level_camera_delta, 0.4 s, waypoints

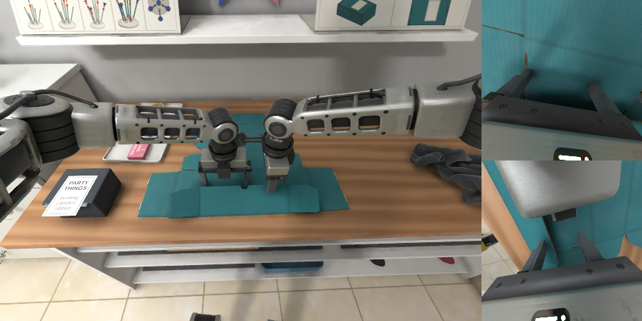R 80 444 340, -1 100 7, -3 -7 100, 61. L -42 481 351, 0 100 1, 100 0 3, 110. Base. Head 4 48. Camera 495, 0 74 67, 100 0 0

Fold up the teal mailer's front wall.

R502526506501500499499 L499512498499502500501
